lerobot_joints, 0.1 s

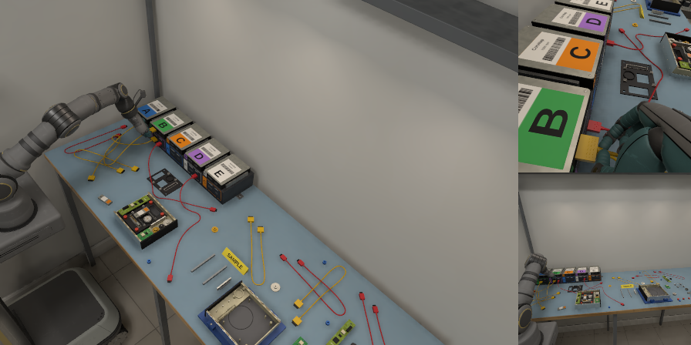R joints 8 57 41 68 115 -71 -15, 630 71 77, 53 18 -83, -29 -88 -37, 0, tips 13 33 89, 16 44 91, 6 38 53. Torso joints 563. Base. Camera -26 -1078 1203, 54 45 -72, 71 -70 10
{"j1.pos": 7.9, "j2.pos": 56.6, "j3.pos": 41.1, "j4.pos": 67.7, "j5.pos": 114.5, "j6.pos": -71.0, "j7.pos": -15.1, "grip.pos": 0, "thumb_x.pos": 12.7, "thumb_y.pos": 33.3, "thumb_z.pos": 89.3, "index_x.pos": 15.9, "index_y.pos": 43.6, "index_z.pos": 91.4, "middle_x.pos": 5.5, "middle_y.pos": 37.6, "middle_z.pos": 53.0, "t1.pos": 562.9, "forward.pos": 0.0, "left.pos": 0.0, "turn_left.pos": 0.0}

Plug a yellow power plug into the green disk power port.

{"j1.pos": 8.0, "j2.pos": 56.5, "j3.pos": 41.2, "j4.pos": 68.0, "j5.pos": 114.4, "j6.pos": -70.7, "j7.pos": -15.1, "grip.pos": 1, "thumb_x.pos": 15.2, "thumb_y.pos": 36.3, "thumb_z.pos": 86.8, "index_x.pos": 16.9, "index_y.pos": 39.6, "index_z.pos": 87.4, "middle_x.pos": 5.5, "middle_y.pos": 37.6, "middle_z.pos": 56.0, "t1.pos": 562.8, "forward.pos": 0.1, "left.pos": 0.0, "turn_left.pos": 0.0}
